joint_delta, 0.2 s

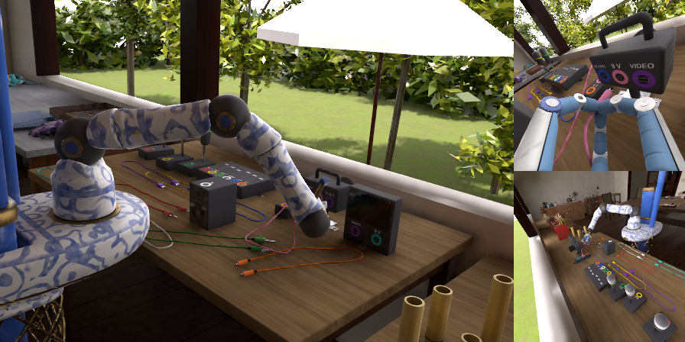R joints 47 71 4 75 80 79 -2, 616 -205 853, 69 70 -20, 31 -53 -79, 1, tips 0 -10 133, 6 3 130, -8 6 133. Torso joints 513. Base. Camera -429 -1058 1376, 67 68 -31, 72 -69 5

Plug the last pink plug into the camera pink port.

R495504503489501498507499t500505496i496498498m507494494 B500500500
